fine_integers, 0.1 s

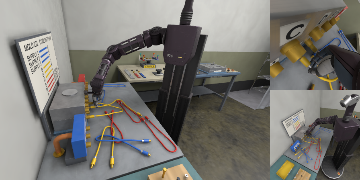R 413 -405 52, 8 19 -98, -47 -86 -21, 5, tips 12 25 105, 20 43 105, 6 41 107, -8 36 47, -19 35 43. Base. Camera 913 235 572, -76 -48 -44, -56 82 7
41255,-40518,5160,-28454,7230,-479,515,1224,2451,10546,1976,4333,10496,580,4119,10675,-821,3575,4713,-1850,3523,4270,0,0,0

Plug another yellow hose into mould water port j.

42485,-40965,5353,-28330,7670,-807,0,1499,5394,9395,1716,3278,9997,302,2673,9829,-832,3526,4742,-1826,3530,4278,3,-4,2
